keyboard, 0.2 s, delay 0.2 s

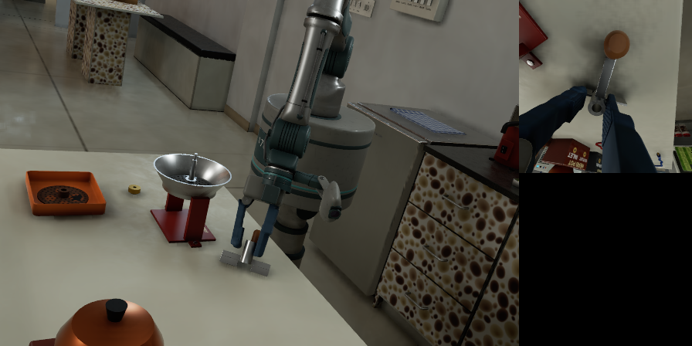R 113 540 978, -11 88 -47, 97 -1 -23, 31. Camera 580, 8 35 93, 98 -22 0

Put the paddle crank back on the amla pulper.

> f1
